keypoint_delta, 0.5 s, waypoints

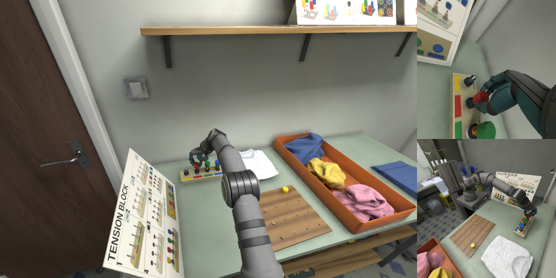R -60 590 655, 0 100 0, -84 0 54, 21, tips 13 22 104, 20 55 105, 5 56 105. Base. Camera 1482, 0 56 83, 100 0 0

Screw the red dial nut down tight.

R501500499462501497534501504t501516495i499493498m500492498 B500500500
